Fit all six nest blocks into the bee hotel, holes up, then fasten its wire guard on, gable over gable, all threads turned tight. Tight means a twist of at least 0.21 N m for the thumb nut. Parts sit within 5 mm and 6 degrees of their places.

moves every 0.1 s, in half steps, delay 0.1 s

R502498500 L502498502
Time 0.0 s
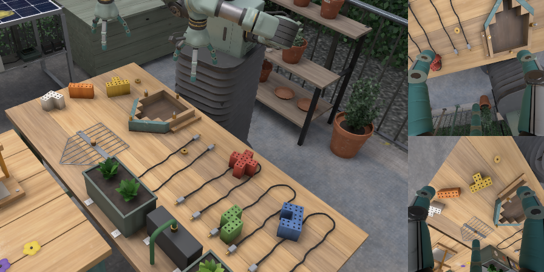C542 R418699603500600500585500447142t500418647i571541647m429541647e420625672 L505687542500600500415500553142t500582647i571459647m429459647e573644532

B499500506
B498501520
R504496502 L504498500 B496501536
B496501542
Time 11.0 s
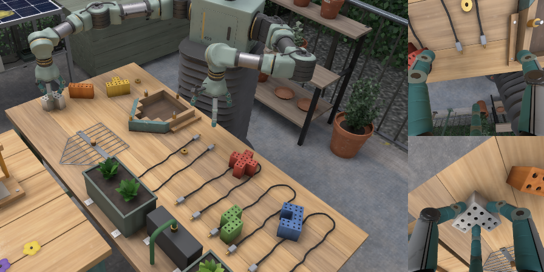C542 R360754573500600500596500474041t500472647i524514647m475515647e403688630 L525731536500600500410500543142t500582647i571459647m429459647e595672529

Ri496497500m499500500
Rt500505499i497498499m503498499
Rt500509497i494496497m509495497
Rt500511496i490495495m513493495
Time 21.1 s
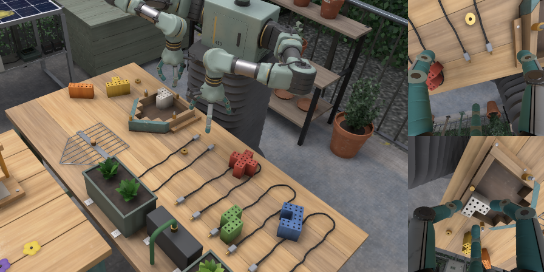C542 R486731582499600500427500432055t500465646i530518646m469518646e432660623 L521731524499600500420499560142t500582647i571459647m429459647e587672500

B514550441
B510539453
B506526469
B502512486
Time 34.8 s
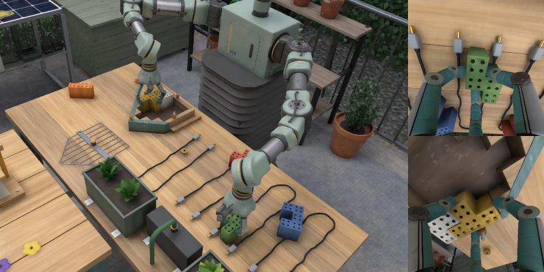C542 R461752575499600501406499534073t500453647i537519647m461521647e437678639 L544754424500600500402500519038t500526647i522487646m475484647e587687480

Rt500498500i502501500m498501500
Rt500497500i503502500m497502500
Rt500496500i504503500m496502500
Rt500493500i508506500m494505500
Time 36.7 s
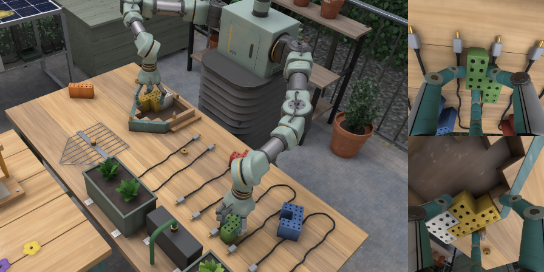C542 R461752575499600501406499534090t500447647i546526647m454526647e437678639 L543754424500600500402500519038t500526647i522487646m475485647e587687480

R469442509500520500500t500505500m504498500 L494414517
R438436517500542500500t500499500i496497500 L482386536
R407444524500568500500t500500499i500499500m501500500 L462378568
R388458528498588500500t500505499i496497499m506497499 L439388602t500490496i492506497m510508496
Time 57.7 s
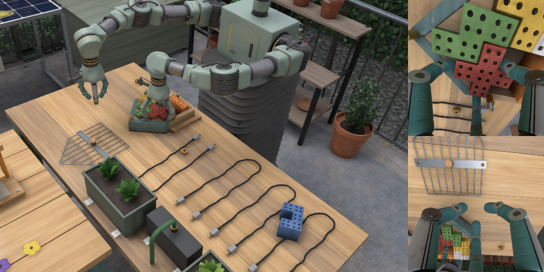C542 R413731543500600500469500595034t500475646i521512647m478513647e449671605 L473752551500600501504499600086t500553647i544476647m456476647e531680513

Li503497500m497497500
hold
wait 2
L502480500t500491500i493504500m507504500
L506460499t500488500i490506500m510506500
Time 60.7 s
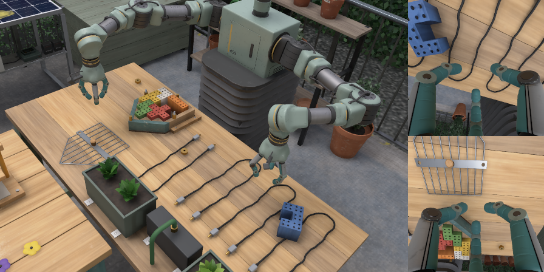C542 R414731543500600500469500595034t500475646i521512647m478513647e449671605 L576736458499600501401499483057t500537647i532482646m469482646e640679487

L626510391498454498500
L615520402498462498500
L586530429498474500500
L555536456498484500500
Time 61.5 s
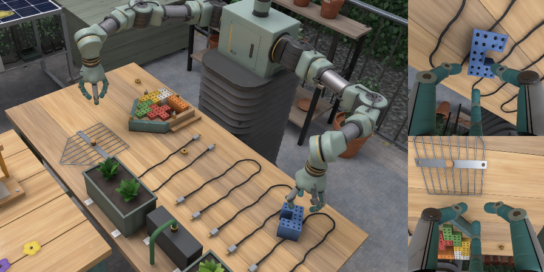C542 R414731543500600500469500595034t500475646i521512647m478513647e449671605 L597742439500600500409500459057t500537647i532482646m469482646e646683490

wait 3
L500496504
L497496506
L495496506
hold
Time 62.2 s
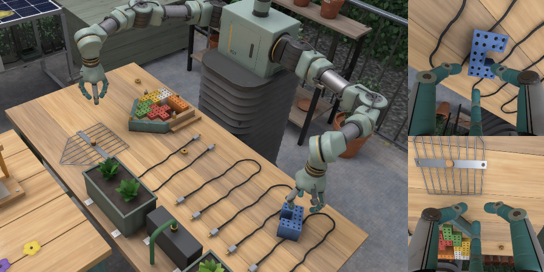C542 R414731543500600500469500595034t500475646i521512647m478513647e449671605 L596742439500600500409500459057t500537647i532482646m469482646e646683490

hold
L500496504
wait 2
L502508504
L502522504
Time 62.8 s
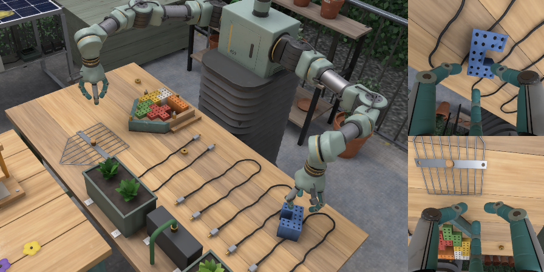C542 R414731543500600500469500595034t500475646i521512647m478513647e449671605 L596743439500600500409500459057t500537647i532482646m469482646e646683490

L501542506
L501554506
L501552506
L502544504t500496500i497502500m503502500
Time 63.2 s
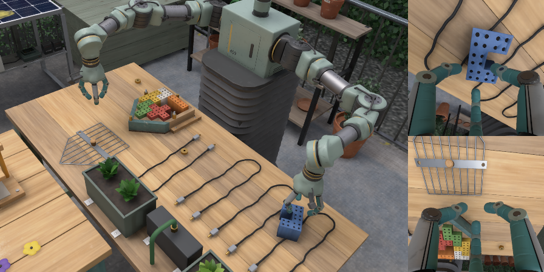C542 R414731543500600500469500595034t500475646i521512647m478513647e449671605 L596750439500600500409500459057t500537647i532482646m469482646e646684490

L500526504500500500500t500495500i496502500m504503500
Lt500495500i496502500
Lt500495500i496502500m504502500
Lt500495500i496502500m504502500
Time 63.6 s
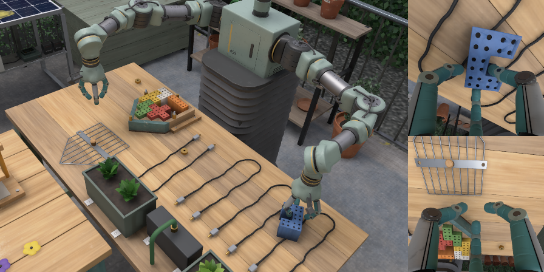C542 R414731543500600500469500595034t500475646i521512647m478513647e449671605 L596754440500600500409500459046t500531647i527484646m473485646e646685490

Lt500495500i496502500m504502500
Lt500495500i496502500m504502500
Lt500500499i496502500m499500500
Lt500501500i499501500m499500500
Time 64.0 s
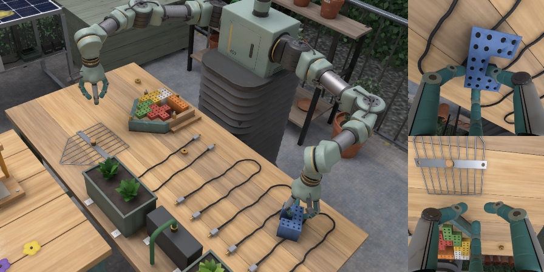C542 R414731543500600500469500595034t500475646i521512647m478513647e449671605 L596754440500600500409500459040t500527647i524486647m475485647e646685490

Lt500495498i496502498m505503498
Lt500491498i493504497m510506497
Lt500489496i490506495m513507495
L502492502t500490497i490506496
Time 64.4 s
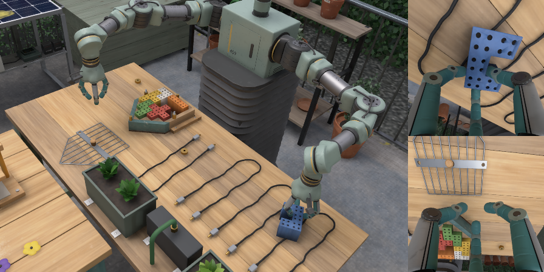C542 R414731543500600500469500595034t500475646i521512647m478513647e449671605 L596754440500600500409500459037t500526646i523486646m476485646e646685490

L500478504m511508496
L499454506m510508496
L488418515500498500500
L477388528500494500500
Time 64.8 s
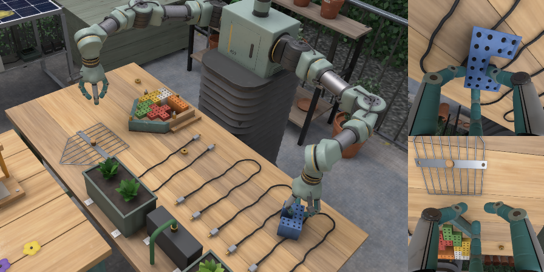C542 R414731543500600500469500595034t500475646i521512647m478513647e449671605 L596749440500600500409500459037t500526647i522487646m477486646e646684490

L452378557500490500500
L428388585500486500500e485466494
L406416610500482500500
L392444625500478500500
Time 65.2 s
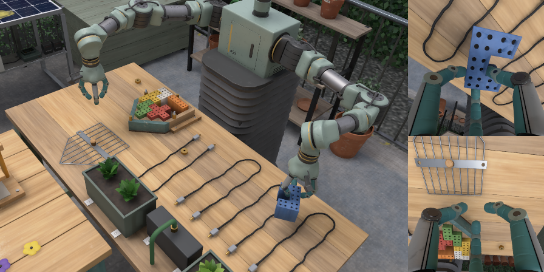C542 R414731543500600500469500595034t500475646i521512647m478513647e449671605 L587733450500600500412500453037t500526647i522487646m477486646e646680490

L385468634500474500500
L383484636500472500500
L382492638500470500500
R502498504 L382494638500468500500
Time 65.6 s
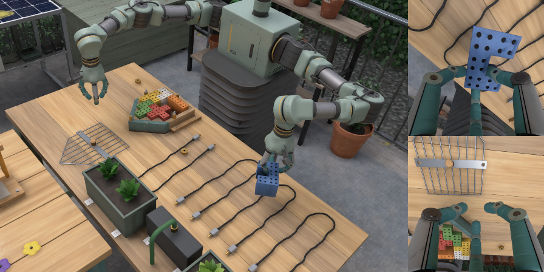C542 R414731543500600500469500595034t500475646i521512647m478513647e449671605 L570729469500600499419500442037t500526647i522487646m477486646e638678486

L382494640500466500500i491507496m509509496
L382494640500466502500
L380494640502464502500e363494469
L380494640502464502500e348494476
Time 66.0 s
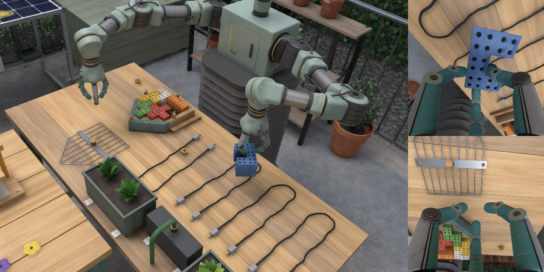C542 R414731543500600500469500595034t500475646i521512647m478513647e449671605 L552729490500600499430500429037t500526647i522487646m476487646e621677481

L380494640502462500500
L382494640500462500500
L382494640500462500500
L382496640500462502500
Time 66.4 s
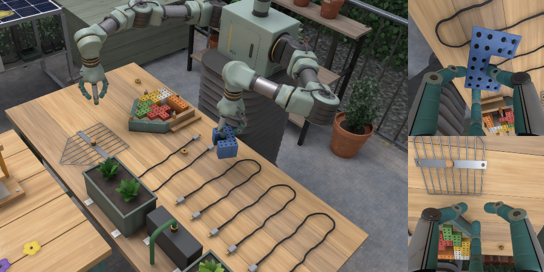C542 R413731543500600500469500595034t500475646i521512647m478513647e449671605 L534729510501600500445500417037t500527647i522487646m476487646e596676479

L382494640500462502500
L380494640500464502500
L380494640500466500500
L380496638500466500500
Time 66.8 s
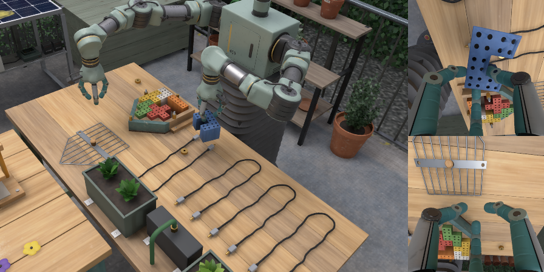C542 R413731543500600500469500595034t500475646i521512647m478513647e449671605 L516728531500600499461500408037t500527647i522487646m476487646e568678486

L382496638500468500500
L382494638500470502500t500490496i492507497
L384494638500472502500
L384496638500476502500
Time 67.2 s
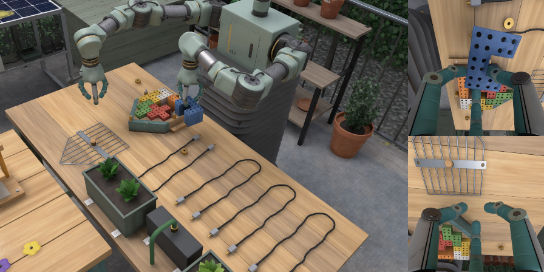C542 R413731543500600500469500595034t500475646i521512647m478513647e449671605 L497728552501600499477500403037t500527647i522488646m476487646e543678500

L392502629500480502500
L403508616500484502500
L433522581
L463532546502494502500
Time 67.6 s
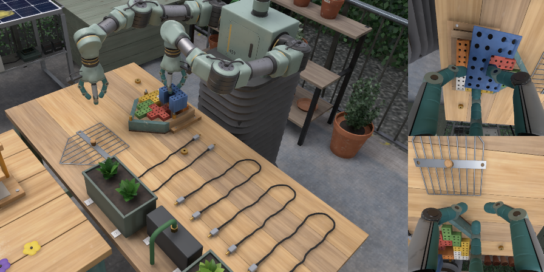C542 R413731544500600500469500595034t500475646i521512647m478513647e449671605 L482729570501600499486500401037t500527647i522488646m476487646e527679518

L488530519
L500518504
hold
hold
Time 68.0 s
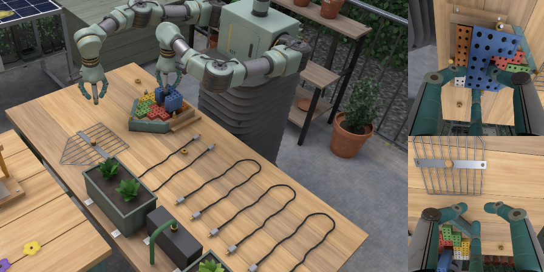C542 R413731543500600500469500595034t500475646i521512647m478513647e449671605 L480734572500600500487500401037t500527647i522488646m476487646e526682520

hold
hold
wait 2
L504496498
L506498497m508509496
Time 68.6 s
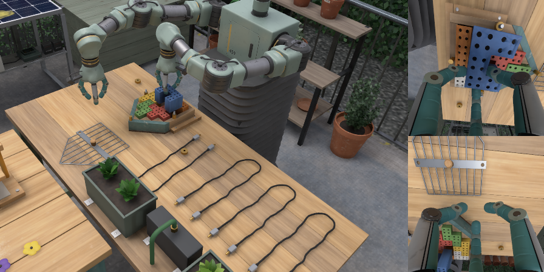C542 R413731543500600500469500595034t500475646i521512647m478513647e449671605 L480734572500600500487500401037t500527647i522488646m476487646e526682519

hold
hold
hold
hold
L502498502494498499500
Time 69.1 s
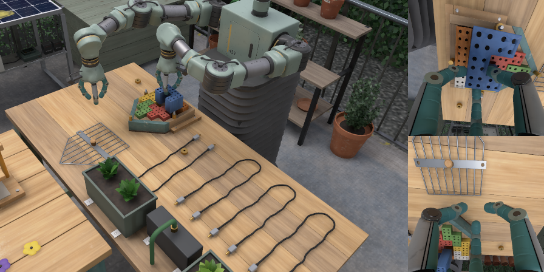C542 R413731543500600500469500595034t500475646i521512647m478513647e449671605 L480734572500600500487500401037t500527647i522488646m476488646e526682519

L502502504490496497500
L502508504
L502516504
L502520502
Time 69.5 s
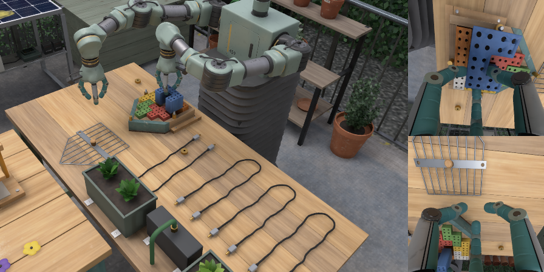C542 R413731543500600500469500595034t500475646i521512647m478513647e449671605 L480735572501600496489497401037t500527647i522488646m476488646e525681521

L502524500
L504524500
L504524500
L504526500
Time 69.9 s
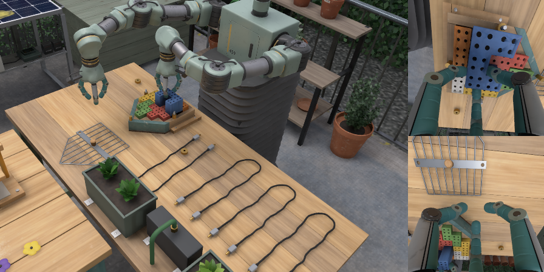C542 R413731543500600500469500595034t500475646i521512647m478513647e449671605 L480739572501600496489496401037t500527647i522488646m476488646e525684521

L504528500
L502532500
L504538498e502536498
L504536496i494508496m510508496e504538496
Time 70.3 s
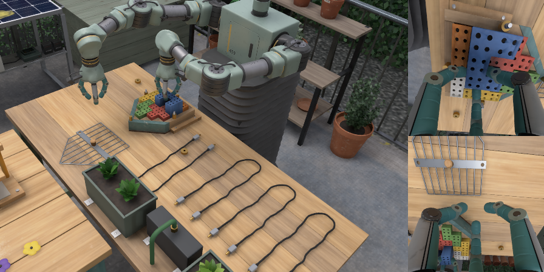C542 R413731544500600500469500595034t500475646i521512647m478513647e449671605 L480744573501600496489496401037t500526647i522487646m475487646e524688521

L504528496e502530498
hold
L504506500t500492498i495505498m507506498
Lt500497499i498502499m502502499
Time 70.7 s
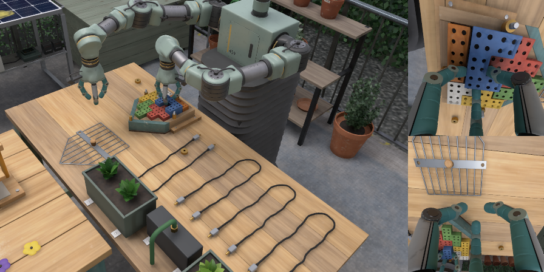C542 R413731543500600500469500595034t500475646i521512647m478513647e449672605 L480748572501600496489496401037t500527647i522488646m476487646e525691521

Lt500501500i500499500m499499500
Lt500502499i502499500m498499500
Lt500503499i503498500m497498500
Lt500503499i504498500m496497500
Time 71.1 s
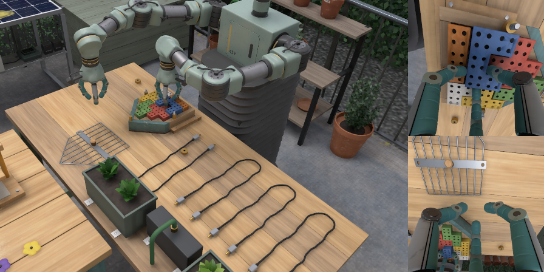C542 R413731543500600500469500595034t500475646i521512647m478513647e449671605 L480748572501600496489496401041t500530646i524487646m475487646e525691521

Lt500506500i506496500m492495501
Lm492494501
Lm492494501
Li502499500m493495501
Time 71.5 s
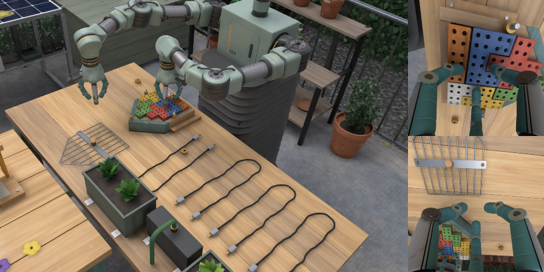C542 R413731543500600500469500595034t500475646i521512647m478513647e449672605 L480748572501600496489496401053t500535646i529483646m469483646e525691521

hold
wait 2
L502480500t500495500i497502500m505503501
R504498498 L505460494500498500500m509505501
R505502488498500502500 L520438464500490500500i497502500m510506500
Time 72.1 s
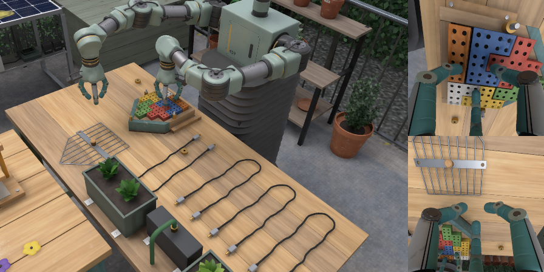C542 R413731543500600500469500595034t500475646i521512647m478513647e449672605 L480747572501600496489496401053t500533646i529483646m468482647e525690521

R507508471493500505500 L536430423500478502500t500495500i497502500m505503500
R510518445487500511500 L555438381502462502500i497502501m503502500
R511528419480500518500 L568452352502448502500i497502500
R511540399473500523500 L576464337504438502500t500498499i497501499m504503498
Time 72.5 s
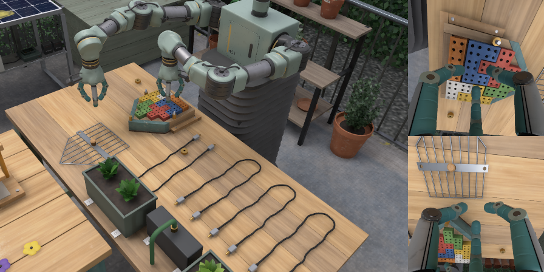C542 R413733538497600496469503595034t500475646i521512647m478513647e451674602 L485738561501600497501497400041t500527646i526485647m476486647e534685509

R512552389469500527500 L579474331504430500500t500494498i493504497m508505497
R511568399469500525500 L579476329502428502500t500500501i499500500m500499500
R511578415474500521500 L579480331502428500500t500502501m497498501
R508574445 L576480337502436502500e629504425
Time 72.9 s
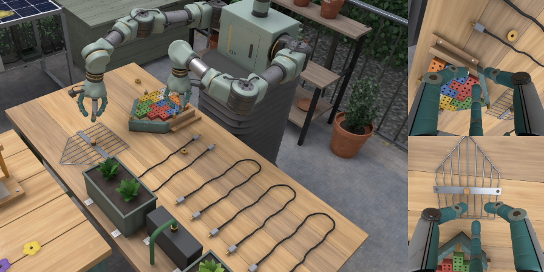C542 R414742522485597482468512594034t500475646i521512647m478513647e453681597 L496734536501600499535499406033t500525646i522487645m480488645e553684493

R505562470489500509500 L570482351502444502500m498499501e617506440
R503538488 L559486378500460502500
L544488410500472500500
L528492447
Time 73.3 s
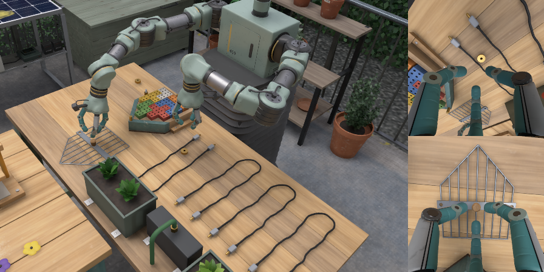C542 R414751516480595477467516593034t500475646i521512647m478513647e454687595 L506732513500600500560500420038t500527647i523486646m476486647e570685484

hold
hold
hold
hold
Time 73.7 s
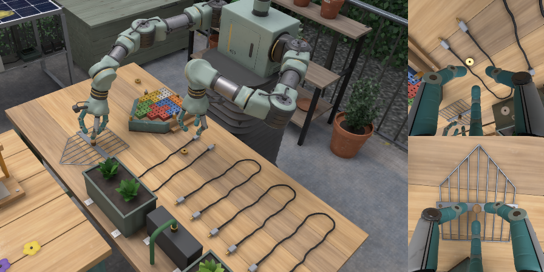C542 R414752516480595476467516593034t500475646i521512647m478513647e454687595 L508731508500600500564500423038t500527647i523486646m477486647e573685483

hold
hold
R501496506 L500498504
L497498506
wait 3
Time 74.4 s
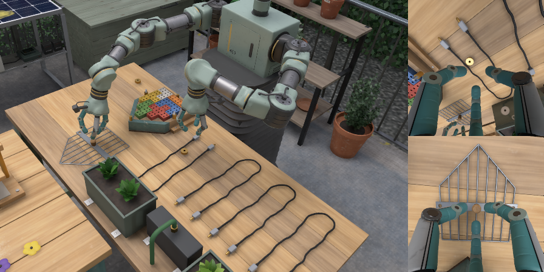C542 R414751516480595476467516593034t500475646i521512647m478513647e454687595 L508731509500600500564500423038t500527647i523486646m477486647e572684484

hold
R502510504
R501524506
R503544506
R504556504
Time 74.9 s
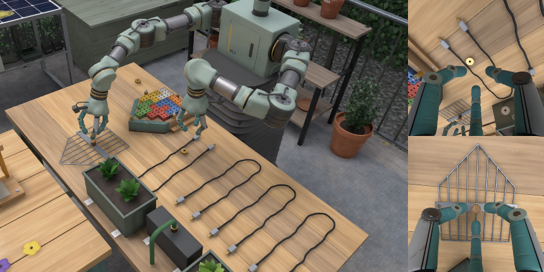C542 R414754516480595476467516593034t500475646i521512647m478513647e454689595 L508731509500600500564500423038t500527647i523486646m477486647e572685484

R504554504
R504544504t500504500i497498500m503498500
R504526504t500505500i496498500m504498500
Ri496497500m504497500
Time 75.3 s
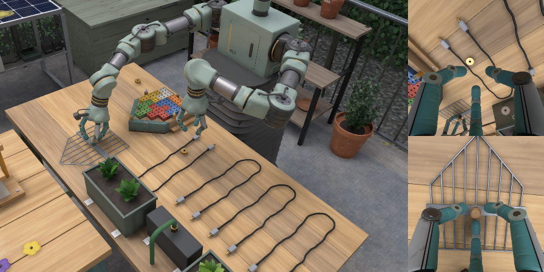C542 R414762516480595476467516593031t500477646i520512647m480512647e455694594 L508731509500600500564500423038t500527647i523486646m477486647e572685484

Rt500505500i496497500m504497500
Rt500505500i496497500m504497500
Rt500505500i495498500m504498500
Rt500499500i495498500m505498500
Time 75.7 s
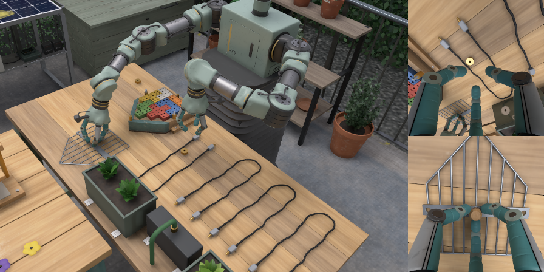C542 R414763516480595476467516593020t500482647i516509647m484509647e455694594 L508731509500600500564500423038t500527647i523486646m477486647e572685484

Rt500501499i498499499m502499499
Rt500505498i494497497m505497497
Rt500509496i491494494m509495494
R502494502t500510496i489493494m511494494
R504478504
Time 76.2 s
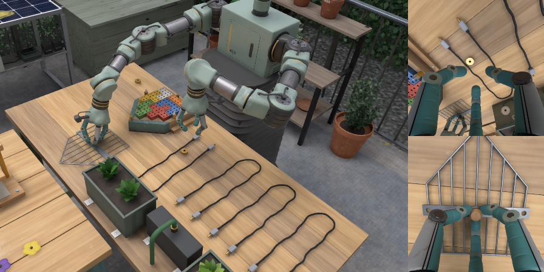C542 R414763516480595476467516593017t500483646i514508646m486508646e455694594 L508731509500600500564500423038t500527647i523486646m477486647e572685484

R504454504
R509418511
R518386518e476436532
R540372537500502500500e462426556
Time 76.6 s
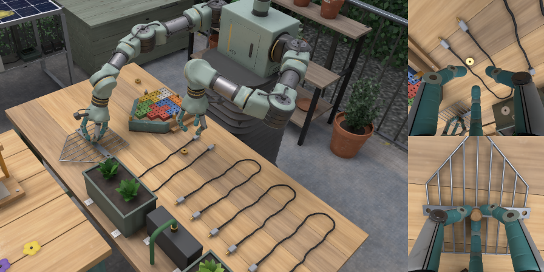C542 R414757517480595476467516593016t500484646i514508646m486508646e453688597 L508731509500600500564500423038t500527647i523486646m477486647e572685484

R560372555e456420576
R584394577
R603418594500502500500
R619448607500504498500
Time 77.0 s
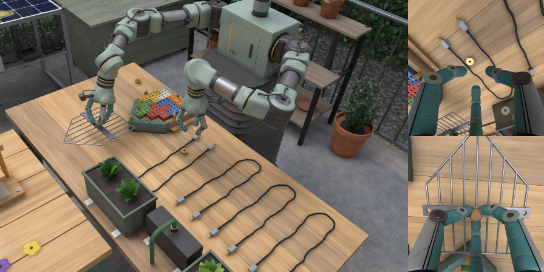C542 R423739524479595476468517593016t500484646i514508646m486508646e446676610 L508731509500600500564500423038t500527647i523486646m477486647e572685484

R628468614
R634482621502504498500
R636490621502504500500
R638494622502504500500
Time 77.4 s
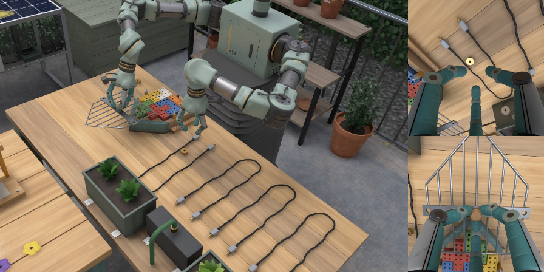C542 R442734540479595476469517594016t500484646i514508646m486508646e441671625 L508731509500600500564500423038t500527647i523486646m477486647e572685484

R638498622500504498500
R634504617500504498500
R625512610500504498500
R601522589
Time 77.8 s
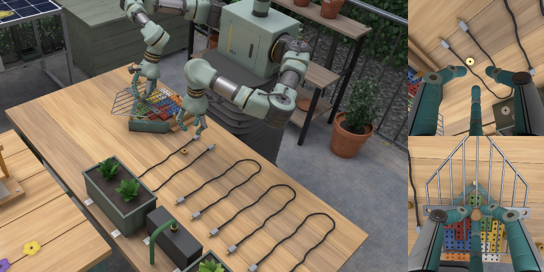C542 R462734558478595476471517594016t500484646i514508646m486508646e439669633 L508731509500600500564500423038t500527647i523486646m477486647e572685484

R572530564
R542526537
R520518518
hold
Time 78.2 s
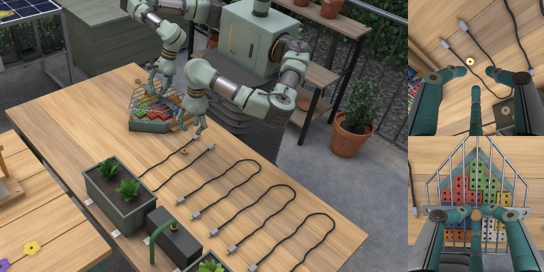C542 R472738568478595477472517595016t500484646i514508646m486508646e439671633 L508731509500600500564500423038t500527647i523486646m477486647e572685484

Rm509493495
hold
hold
hold
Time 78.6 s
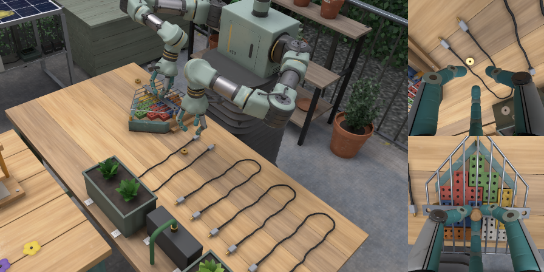C542 R473739568479595477472517595016t500484646i514508646m486508646e439671633 L508731509500600500564500423038t500527647i523486646m477486647e572685484

hold
R502498498
R500498498
hold
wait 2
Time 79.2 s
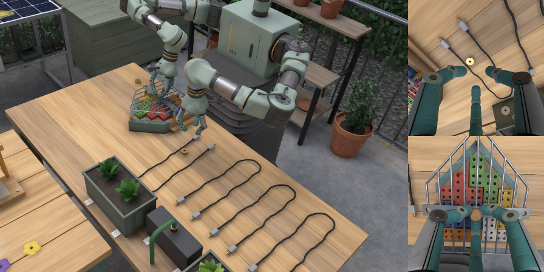C542 R473739568479595477472517595016t500484646i514508646m486508646e439672632 L508731509500600500564500423038t500527647i523486646m477486647e572685484

R502498500502500498500
R502502498504500496500
R502506498
R502510498
R502512500
